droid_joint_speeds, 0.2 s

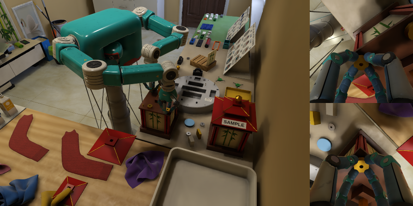R joints 89 32 -77 68 93 -86 -142, 551 -116 199, 0 -1 -100, -96 -26 0, 18, tips 0 -16 122, 16 0 123, 0 15 122, -16 0 122. L joints 84 16 -67 92 -98 96 117, 389 -33 197, 1 0 -100, 89 46 1, 18, tips 0 15 122, 16 0 123, 0 -16 122, -16 0 122. Torso joints 447. Base. Camera 967 -697 872, -49 57 -66, 78 63 -2

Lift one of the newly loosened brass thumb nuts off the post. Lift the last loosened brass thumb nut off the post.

[-0.04, -0.01, 0.09, 0.01, -0.07, -0.05, -1.55, 0.97, 0.000, 0.000, 0.000, 0.000, 0.000, 0.000, -0.003, -0.005, -0.005, 0.005, 0.000, -0.005, -0.05, -0.04, 0.07, -0.01, -0.06, 0.09, 2.17, 0.98, 0.000, 0.000, 0.000, 0.000, 0.000, 0.000, 0.000, 0.000, 0.000, 0.000, 0.000, 0.000, 0.001, 0.000, 0.000, 0.00]
